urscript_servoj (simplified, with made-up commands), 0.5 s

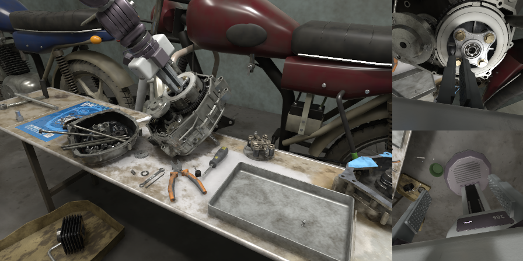R joints 139 4 -85 115 -73 47 -150, 306 43 493, 0 0 -100, 0 -100 0, 104. L joints 50 97 -81 89 -22 2 24, 430 660 183, 59 10 -80, 70 44 57, 9. Torso joints 527. Camera 287 14 406, 25 85 -47, 96 -29 0
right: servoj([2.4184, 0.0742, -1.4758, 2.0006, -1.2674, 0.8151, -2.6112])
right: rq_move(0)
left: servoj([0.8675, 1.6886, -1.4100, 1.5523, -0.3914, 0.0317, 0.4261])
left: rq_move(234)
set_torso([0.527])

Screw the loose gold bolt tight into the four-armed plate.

right: servoj([2.4179, 0.0736, -1.4768, 1.9998, -1.2672, 0.8150, -2.6120])
left: servoj([0.7557, 1.6893, -1.3277, 1.5464, -0.3574, 0.0382, -0.7310])
left: rq_move(255)
